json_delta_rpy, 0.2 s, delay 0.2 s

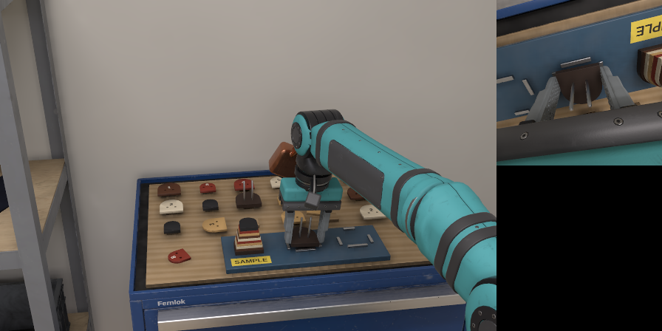R 471 293 45, 2 9 -100, -40 91 7, 55. Base. Camera -551 118 705, 86 24 -44, 27 -96 -1

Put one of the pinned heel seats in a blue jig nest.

{"arm": {"position": {"x": 0.1, "y": 1.4, "z": -2.1}, "rotation": {"roll": -2.6, "pitch": 0.5, "yaw": 0.0}, "grip": 0.41}}
